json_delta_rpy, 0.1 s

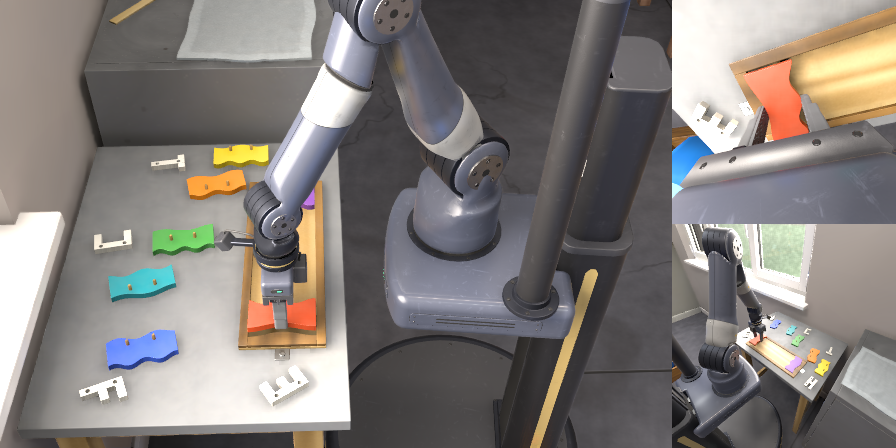R 341 182 891, 0 0 -100, 12 -99 0, 49. Base. Camera 174 1019 1921, 7 -71 -70, -100 -9 0

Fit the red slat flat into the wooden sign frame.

{"arm": {"position": {"x": 0.4, "y": 0.4, "z": -4.0}, "grip": 0.36}}
